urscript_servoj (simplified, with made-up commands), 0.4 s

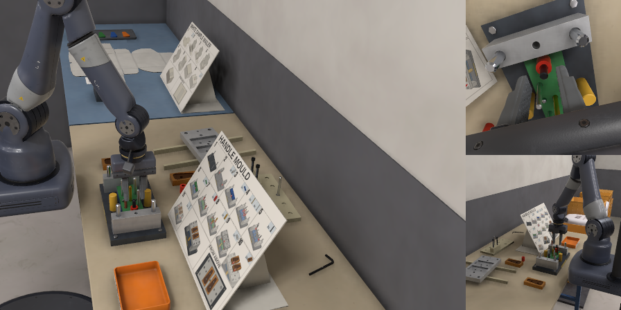R joints 30 29 118 0 33 60, 326 -153 109, 0 0 -100, -100 0 0, 32. Torso joints 595. Base. Camera 159 -1294 899, 32 81 -49, 94 -32 7
servoj([0.5238, 0.5139, 2.0616, 0.0023, 0.5690, 1.0432])
rq_move(181)
set_torso([0.595])
set_base([0.000, 0.000, 0.0000])

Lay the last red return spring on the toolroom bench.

servoj([0.5246, 0.6381, 2.0685, 0.0031, 0.4361, 1.0420])
set_base([0.000, 0.000, 0.0002])
